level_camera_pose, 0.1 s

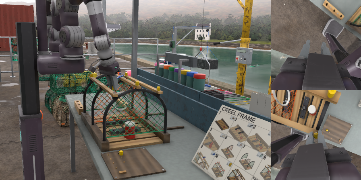R -98 265 1300, 21 94 28, 78 1 -62, 17. L -614 122 1987, 0 100 1, 64 0 -77, 40. Base. Camera 591, 0 21 98, 100 -2 0
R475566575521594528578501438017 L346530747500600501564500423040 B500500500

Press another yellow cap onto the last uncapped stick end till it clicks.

R475567575521594527578500438000
